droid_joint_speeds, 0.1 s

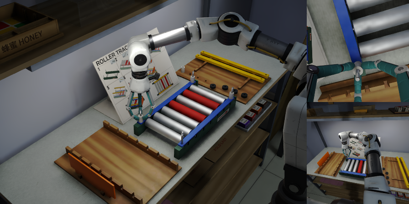R joints 110 -2 -115 53 -63 79 95, 630 136 903, 1 1 -100, -70 72 0, 15, tips 0 -13 199, 13 7 199, -12 7 199. Torso joints 279. Base. Camera -110 938 1815, 51 -61 -61, -77 -64 -1

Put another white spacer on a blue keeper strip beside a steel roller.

[0.00, 0.00, 0.00, -0.01, 0.00, 0.00, -0.01, 0.91, 0.000, -0.040, 0.010, 0.045, 0.021, 0.015, -0.046, 0.031, 0.016, 0.000, 0.000, 0.000, 0.00]
